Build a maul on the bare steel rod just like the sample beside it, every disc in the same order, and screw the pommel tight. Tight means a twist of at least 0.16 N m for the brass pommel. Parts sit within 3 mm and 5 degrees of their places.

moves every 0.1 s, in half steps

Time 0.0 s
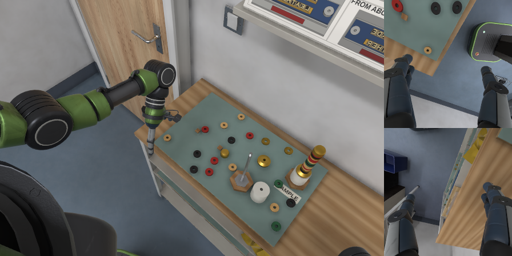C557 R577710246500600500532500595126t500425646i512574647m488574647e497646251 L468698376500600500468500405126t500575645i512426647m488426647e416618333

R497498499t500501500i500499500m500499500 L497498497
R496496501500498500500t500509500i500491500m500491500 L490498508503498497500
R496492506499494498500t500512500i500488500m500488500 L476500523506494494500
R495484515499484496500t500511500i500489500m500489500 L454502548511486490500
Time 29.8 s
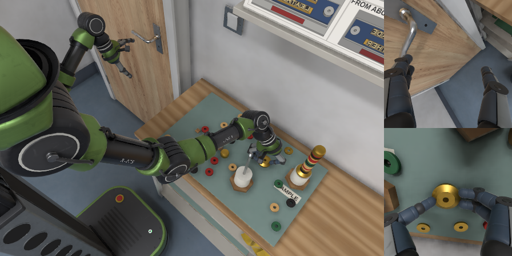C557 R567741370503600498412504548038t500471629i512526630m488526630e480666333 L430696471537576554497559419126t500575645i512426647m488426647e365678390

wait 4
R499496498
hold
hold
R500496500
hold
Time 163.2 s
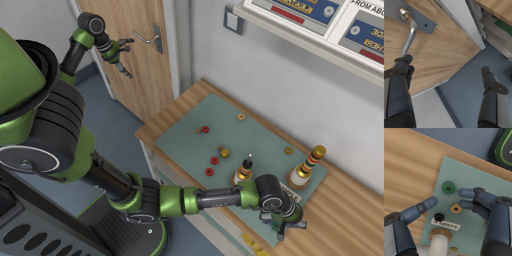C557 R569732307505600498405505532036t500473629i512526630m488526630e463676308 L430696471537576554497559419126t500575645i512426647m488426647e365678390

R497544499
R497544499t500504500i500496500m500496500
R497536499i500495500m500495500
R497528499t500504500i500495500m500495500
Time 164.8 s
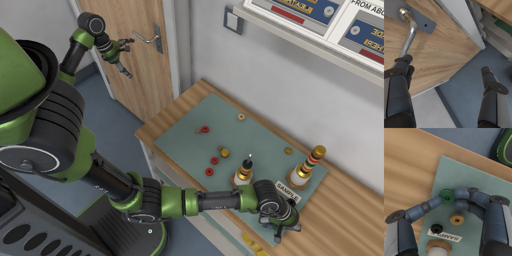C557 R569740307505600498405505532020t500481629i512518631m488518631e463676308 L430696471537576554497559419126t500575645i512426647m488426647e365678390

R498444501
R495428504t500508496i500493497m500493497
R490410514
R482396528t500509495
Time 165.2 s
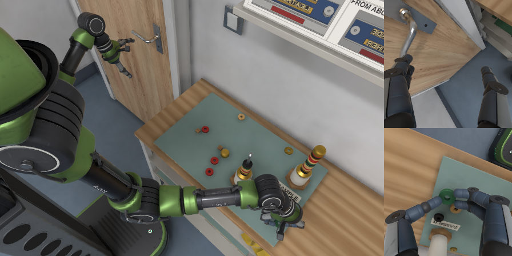C557 R568730308505600498405506532020t500481629i512518631m488518631e462676308 L430696470537576554497559419126t500575645i512426647m488426647e365678390

R474388541
R469386551t500510494i500492496m500492496
R465386557
R463388562503500501500
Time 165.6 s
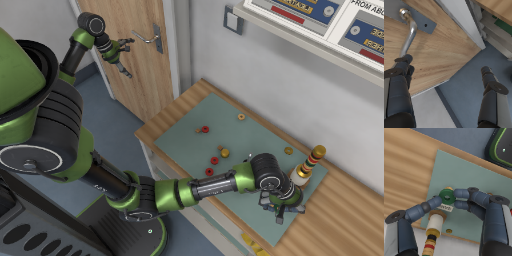C557 R564712315506600498405506532020t500481629i512518631m488518631e461676310 L430696471537576554497559419126t500575645i512426647m488426647e365678390

R460390565
R458394568502498499500
R457396570
R456398573
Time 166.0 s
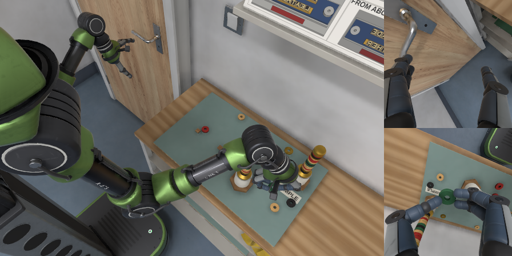C557 R557694326506600499405506531020t500481629i512518631m488518631e461676312 L430696471537576554497559419126t500575645i512426647m488426647e365678390

R454404580500500500500
R451412588
R449426590499502498500
R451440588497502499500
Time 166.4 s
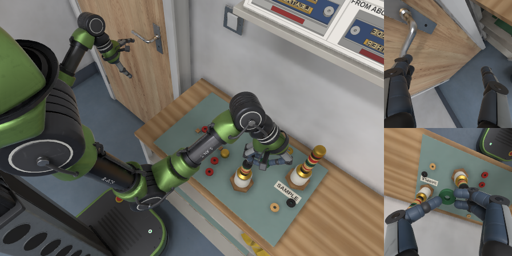C557 R550679340507600498405507531020t500481629i512518631m488518631e464675317 L430696471537576554497559419126t500575645i512426647m488426647e365678390

R457460575497502499500
R469478556
R480494535
R489506517500500500500
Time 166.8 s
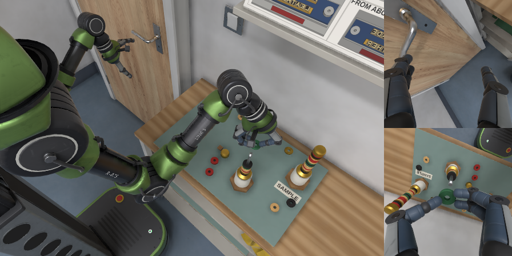C557 R544674350508600497406509532020t500481629i512518631m488518631e465674322 L430696471537576554497559419126t500575645i512426647m488426647e365678390

R495510504
R497510499
hold
R497504499
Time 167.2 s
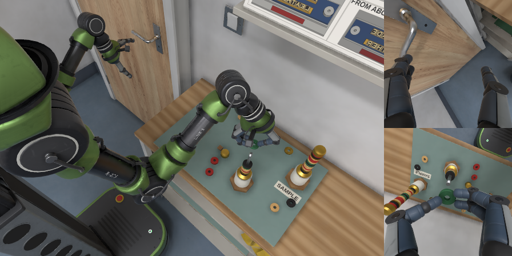C557 R544676351508600497406509532020t500481629i512518631m488518631e464674322 L430696471537576554497559419126t500575645i512426647m488426647e365678390

hold
hold
hold
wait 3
R496514489502500499500
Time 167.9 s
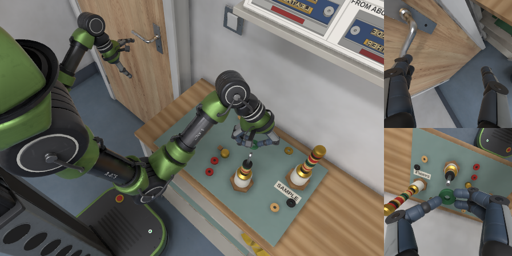C557 R543676351508600497406509532020t500481629i512518631m488518631e464674322 L430696471537576554497559419126t500575645i512426647m488426647e365678390

R493526479501500497500
R492534477
R495530485
R497524492
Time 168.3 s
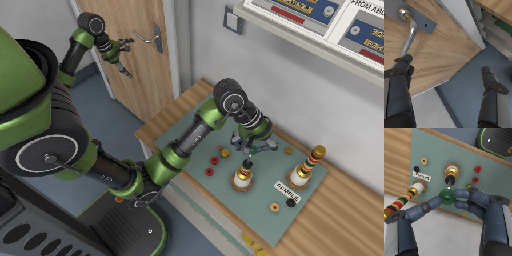C557 R543680349509600498406509532020t500481629i512518631m488518631e460676319 L430696471537576554497559419126t500575645i512426647m488426647e365678390

R497522499502500499500
R497522497513500495500
R496522495523500492500
R496526495521500493500
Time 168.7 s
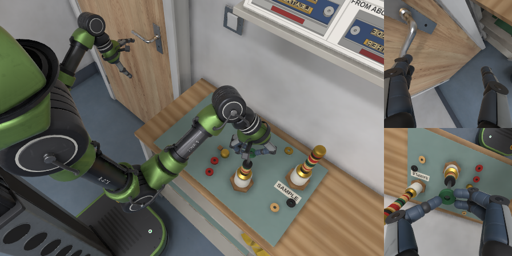C557 R543685348510599501406509532020t500481629i512518631m488518631e456677316 L430696471537576554497559419126t500575645i512426647m488426647e365678390

R497526497
R497520499
R499512498502500499500
hold
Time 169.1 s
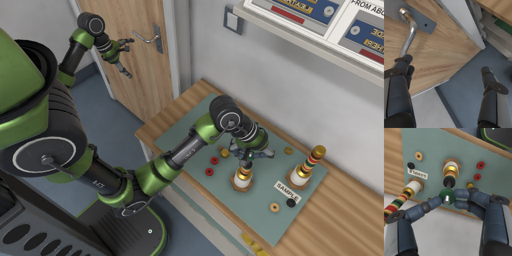C557 R543689348512599508406509533020t500481629i512518631m488518631e453677314 L430696471537576554497559419126t500575645i512426647m488426647e365678390

hold
hold
hold
R497498499
R498506501494500502500
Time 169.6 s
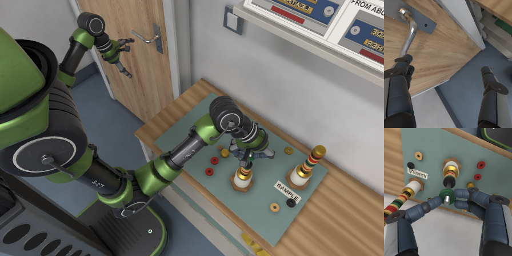C557 R543689348513599508406509533020t500481629i512518631m488518631e453677313 L430696471537576554497559419126t500575645i512426647m488426647e365678390

R499520503483500506500
R499536503477500508500
R501552502
R500552500
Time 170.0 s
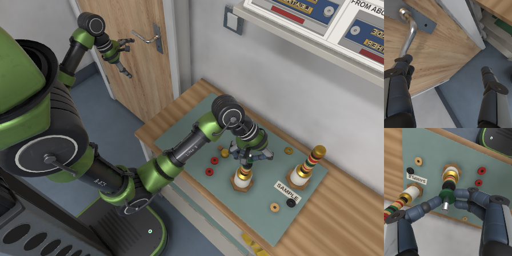C557 R543695348509600498406509532020t500481629i512518631m488518631e454677315 L430696471537576554497559419126t500575645i512426647m488426647e365678390

R499542498
R497528499
R497522499
R497516499t500505497i500496498m500496498
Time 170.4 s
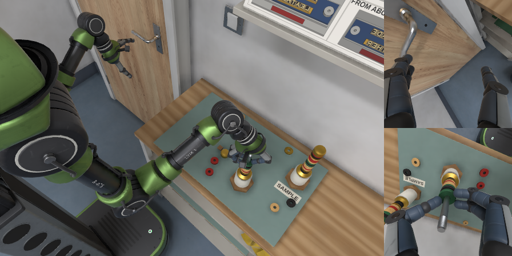C557 R543700348509600498406509532020t500481629i512518631m488518631e452678314 L430696471537576554497559419126t500575645i512426647m488426647e365678390

Rt500501500i500499500m500499500
R499504498t500498500i500502500m500502500
Rt500497500i500503500m500503500
Rt500495500i500505500m500505500
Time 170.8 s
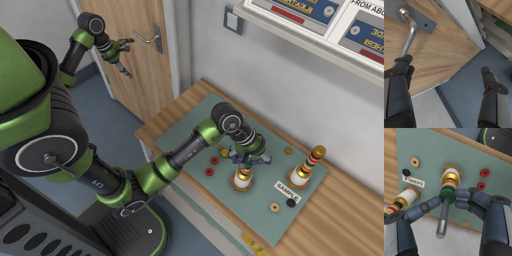C557 R543701348509600498406509532024t500479629i512519631m488520631e451678313 L430696471537576554497559419126t500575645i512426647m488426647e365678390

Rt500494500i500507500m500507500
hold
Rt500497501
R497498499
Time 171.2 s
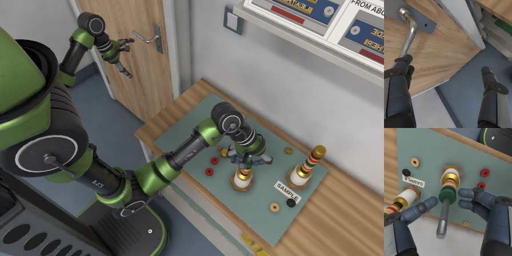C557 R543702348509600498406509532035t500474629i512525631m488525631e451678313 L430696471537576554497559419126t500575645i512426647m488426647e365678390

R497490497
R495484491500498500500
R491482476498496501500
R490486459498492501500
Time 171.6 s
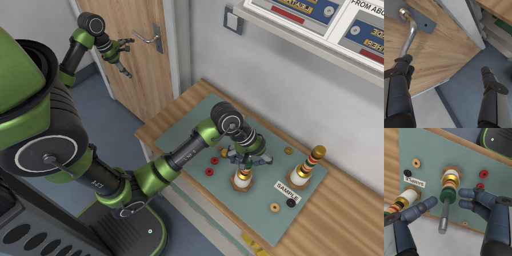C557 R542700347509600498405509531036t500473630i512526631m488526631e451678313 L430696471537576554497559419126t500575645i512426647m488426647e365678390

R494500443496490501500
R506514434496488501500
R527530433497488503500
R550544438497490503500
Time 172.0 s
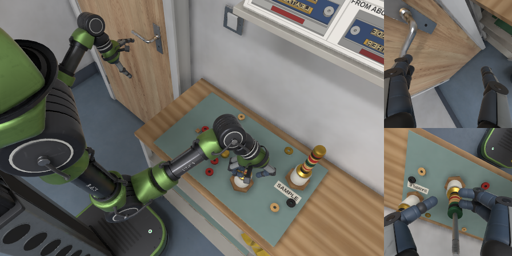C557 R543701337508600497404508525036t500473630i512526631m488526631e448678310 L430696471537576554497559419126t500575645i512426647m488426647e365678390

R574556444499490503500
R588566448501490502500
R591572453503490501500
R588578456503492501500
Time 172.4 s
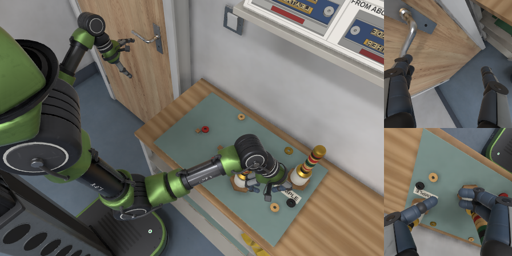C557 R558713328505600497402506519036t500473630i512526631m488526631e455677311 L430696471537576554497559419126t500575645i512426647m488426647e365678390

R580582463504492501500
R568582470
R546572479502496499500
R526560489
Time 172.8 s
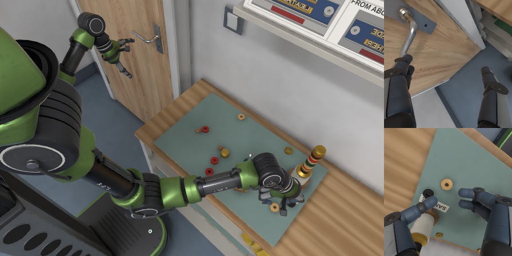C557 R569726323504600499401504516036t500473630i512526631m488526631e464675311 L430696470537576554497559419126t500575645i512426647m488426647e365678390

R509542497
R502526499
R500514500
hold
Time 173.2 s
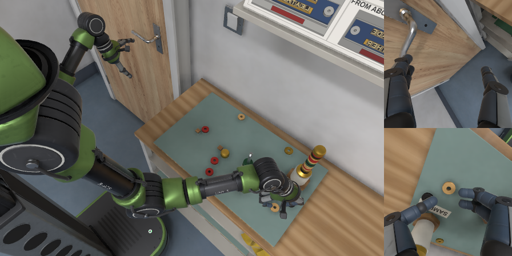C557 R570731323505600499401505516036t500473630i512526631m488526631e465675311 L430696471537576554497559419126t500575645i512426647m488426647e365678390

R498504501
hold
hold
R497498499
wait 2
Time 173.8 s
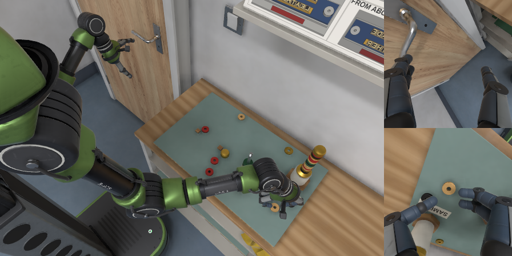C557 R570732323505600499401505516036t500473630i512526631m488526631e465675311 L430696471537576554497559419126t500575645i512426647m488426647e365678390

R497514499
R497532499
R497544499
R498542501502498499500t500504500i500496500m500496500
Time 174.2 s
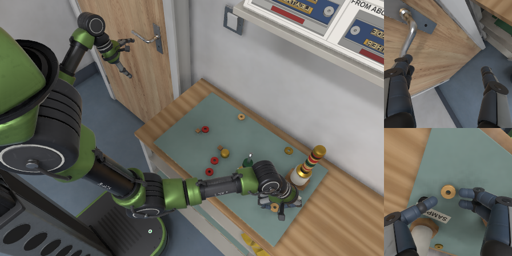C557 R570737323505600499401505516035t500473630i512526631m488526631e465675311 L430696471537576554497559419126t500575645i512426647m488426647e365678390

R498534501t500505500i500495500m500495500
R497526499t500505500i500495500m500495500
R497516499t500505500i500495500m500495500
R499508498t500505500i500495500m500495500
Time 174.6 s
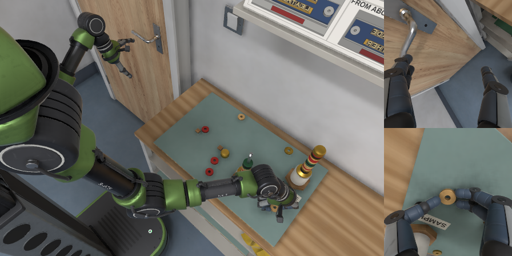C557 R570741323505600500401505515023t500480630i512520631m488520631e465675311 L430696471537576554497559419126t500575645i512426647m488426647e365678390

Rt500505500i500495500m500495500
Rt500501500i500499500m500499500
Rt500504497i500497498m500497498
Rt500504497i500496498m500496498
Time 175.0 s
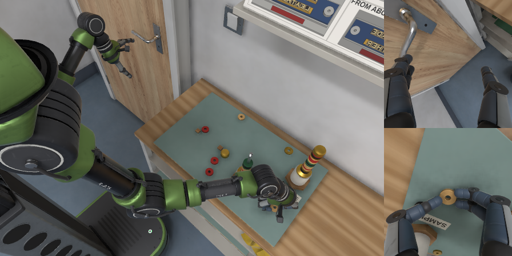C557 R570741323505600500401505515020t500482629i512519631m488519631e465675311 L430696471537576554497559419126t500575645i512426647m488426647e365678390

Rt500505498i500495498m500495498
Rt500505498i500495498m500495498
R497498499t500506498i500494498m500494498
R497492499i500494497m500494497
R497478499t500507497m500493497
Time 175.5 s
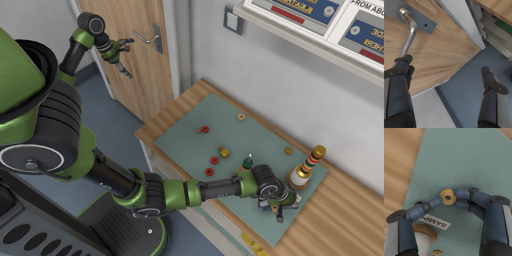C557 R570741323505600500401505515019t500482629i512518631m488518631e465675311 L430696471537576554497559419126t500575645i512426647m488426647e365678390

R498462501
R498442501t500509495i500493497
R495424504
R491404510499502503500t500510495m500492497
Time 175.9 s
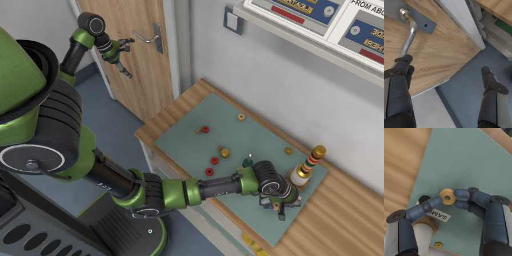C557 R570733323505600500401505515019t500482629i512518631m488518631e465675311 L430696471537576554497559419126t500575645i512426647m488426647e365678390

R486386520499506504500
R481374530500508506500t500511494i500492496m500492496
R478370540501510508500
R473370544503510508500
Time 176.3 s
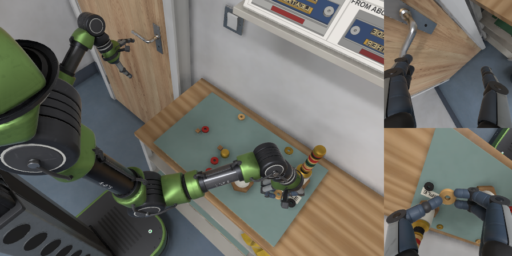C557 R568714327503600499402503519019t500482629i512518631m488518631e466675312 L430696470537576554497559419126t500575645i512426647m488426647e365678390

R469370549503510508500
R463372551502512506500
R459374553501512502500
R448382557500512500500
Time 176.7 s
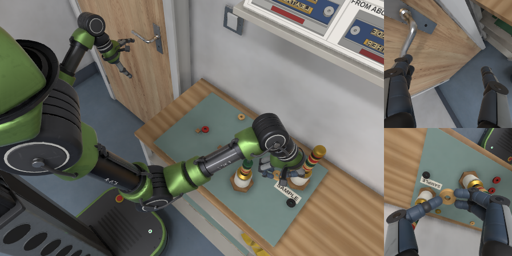C557 R562693335500600501403500525019t500482629i512518631m488518631e470673316 L430696471537576554497559419126t500575645i512426647m488426647e365678390

R437394561499510496500
R425410563497510492500
R418430563496508489500
R425452552496506489500
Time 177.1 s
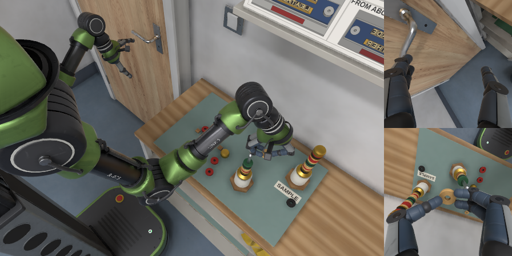C557 R553679344504600500405504529019t500482629i512518631m488518631e469673320 L430696471537576554497559419126t500575645i512426647m488426647e365678390

R442472540495504493500
R464490523
R482504510
R492510503500500500500
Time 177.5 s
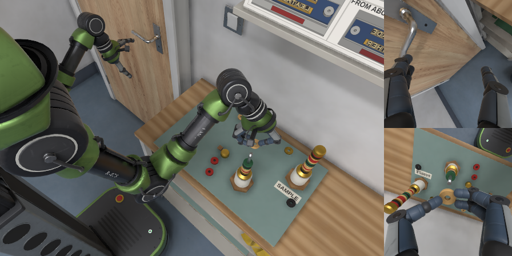C557 R544675351508600497406509532019t500482629i512518631m488518631e465674322 L430696471537576554497559419126t500575645i512426647m488426647e365678390

R497510499
R497506499
R497504499
hold
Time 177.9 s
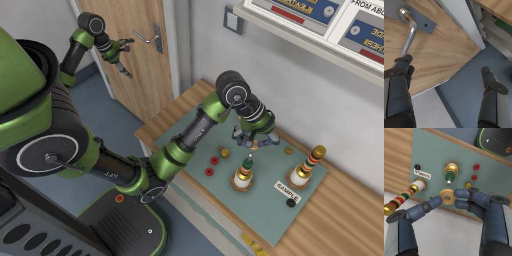C557 R544676351508600497405509532019t500482629i512518631m488518631e464674321 L430696471537576554497559419126t500575645i512426647m488426647e365678390

hold
hold
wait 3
R494512489
R493526481502502499500
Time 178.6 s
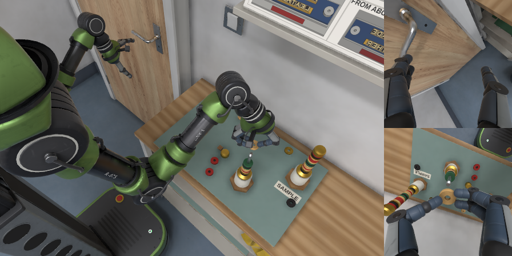C557 R544677351508600497405509531019t500482629i512518631m488518631e464674321 L430696471537576554497559419126t500575645i512426647m488426647e365678390

R493532479
R495530487
R498524494501500497500
R497522499504500499500
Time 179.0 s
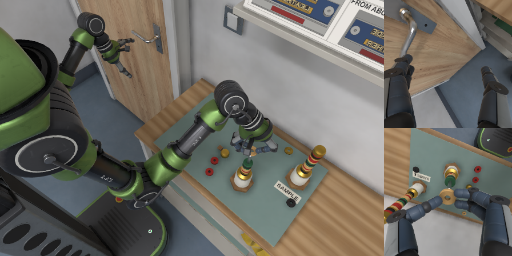C557 R543682348508600498406509532019t500482629i512518631m488518631e460676318 L430696470537576554497559419126t500575645i512426647m488426647e365678390

R497522497513498495500
R496522495521500493500
R496526495521500493500
R496526495
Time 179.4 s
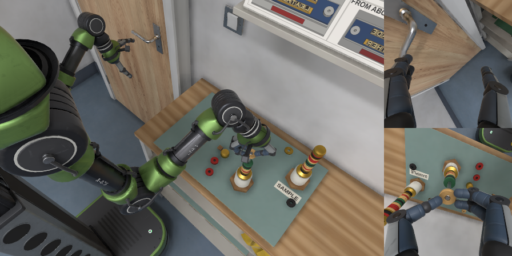C557 R543686348511599507406509533019t500482629i512518631m488518631e455677315 L430696471537576554497559419126t500575645i512426647m488426647e365678390

R497520499
R497512499
hold
hold
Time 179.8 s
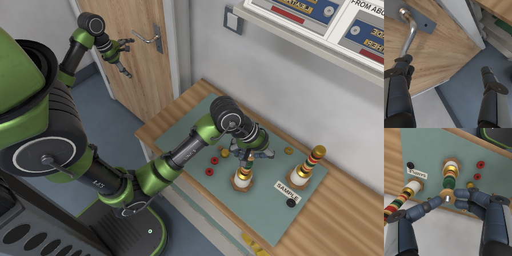C557 R543689348512599509406508533019t500482629i512518631m488518631e453677314 L430696471537576554497559419126t500575645i512426647m488426647e365678390

Rt500511493i500492497
hold
R500506500494500502500
R501520502483500506500
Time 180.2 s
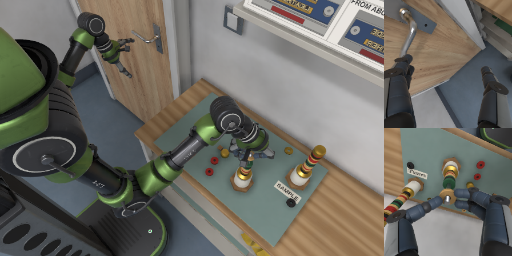C557 R543689348512599509406508533019t500482629i512518631m488519631e453677314 L430696471537576554497559419126t500575645i512426647m488426647e365678390

R501536504477500508500
R499550503
R498550501
R497540499
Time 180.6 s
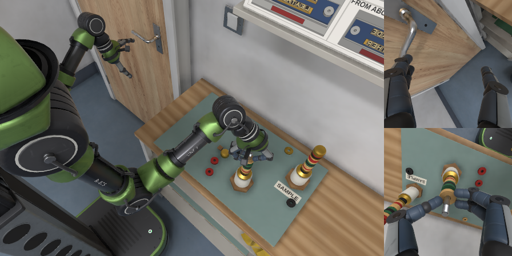C557 R543695348508600499406508532019t500482629i512518631m488519631e454677315 L430696471537576554497559419126t500575645i512426647m488426647e365678390

R497524499t500506497i500496498m500495498
Rt500500501i500499500m500499500
Rt500498500i500502500m500502500
Rt500497500i500503500m500503500
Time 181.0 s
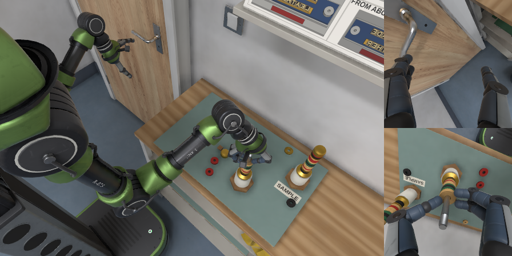C557 R543699348508600499406508532020t500482629i512518631m488519631e452677314 L430696471537576554497559419126t500575645i512426647m488426647e365678390

R499500498t500495500i500505500m500505500
Rt500493500i500507500m500507500
Rm500505499
Rt500496500
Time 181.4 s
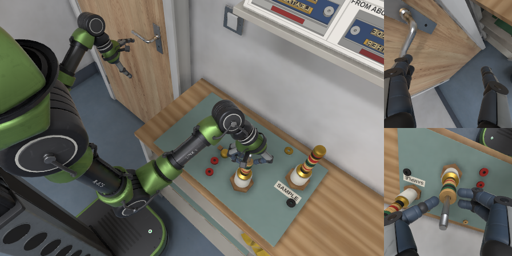C557 R543699348508600499406508532033t500475629i512525631m488525631e452677314 L430696471537576554497559419126t500575645i512426647m488426647e365678390

R498498501i500501499
R499490503
R500482506
R504482518501500502500
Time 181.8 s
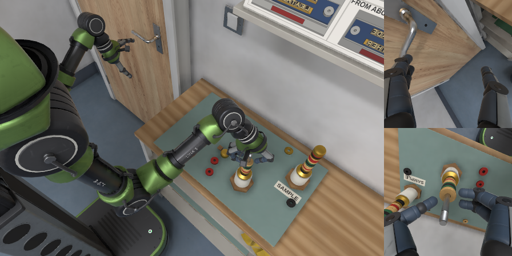C557 R543698349508600499406508532036t500473629i512526630m488526630e453677314 L430696471537576554497559419126t500575645i512426647m488426647e365678390

R503490533501502504500
R488508551
R467526563501504504500
R442550569499504504500
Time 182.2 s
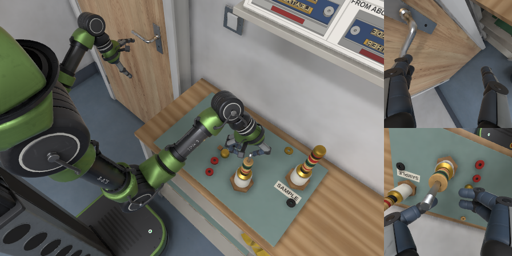C557 R541700357506600499406506534036t500473629i512526630m488526630e455677317 L430696471537576554497559419126t500575645i512426647m488426647e365678390

R422568568499506504500
R411584561499508503500
R410594551501508502500
R417600540500508500500
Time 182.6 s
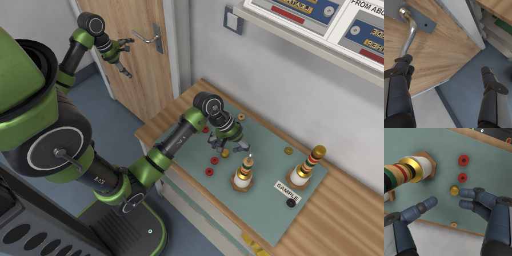C557 R527714367505600498407505538036t500473629i512526630m488526630e449678316 L430696471537576554497559419126t500575645i512426647m488426647e365678390

R428602530500506500500
R449592518
R469574509
R486550503
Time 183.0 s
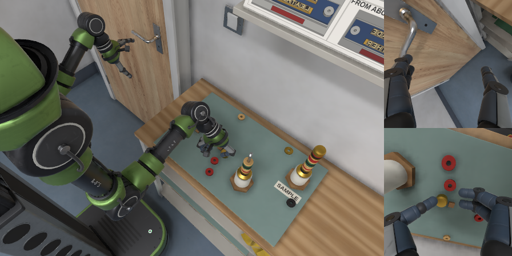C557 R519728370505600497408506540036t500473629i512526630m488526630e445678312 L430696471537576554497559419126t500575645i512426647m488426647e365678390

R494532500
R497516499
R497508499
R499502498500502500500
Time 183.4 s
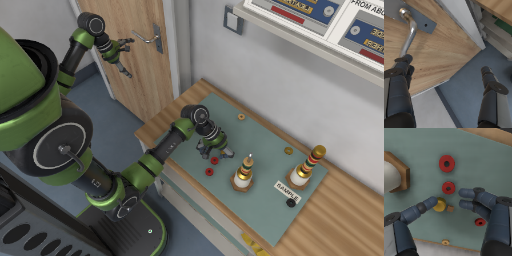C557 R518731370505600498408505540036t500473629i512526630m488526630e444678312 L430696471537576554497559419126t500575645i512426647m488426647e365678390

hold
hold
hold
hold
R497516499
